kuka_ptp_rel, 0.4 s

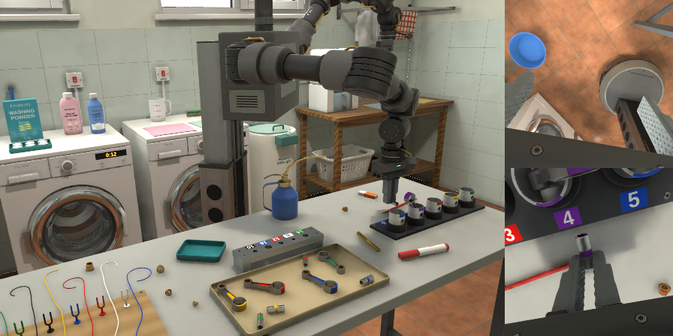R joints 89 28 -112 105 -68 -6 31, 484 -202 874, 0 0 -100, -70 -72 0, 11. L joints -20 135 18 107 -68 37 129, 436 482 1187, 0 0 -100, 0 -100 0, 110. Torso joints 777. Base. Camera 469 -1368 1334, -31 90 -31, 95 32 -3

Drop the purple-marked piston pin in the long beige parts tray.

R: PTP_REL {A1 5.01, A2 13.61, A3 0.08, A4 8.59, A5 -2.72, A6 1.66, A7 18.65}
R: GRIP(0.0)
L: PTP_REL {A1 -0.15, A2 -0.17, A3 0.11, A4 -0.26, A5 -0.23, A6 -0.03, A7 -0.32}
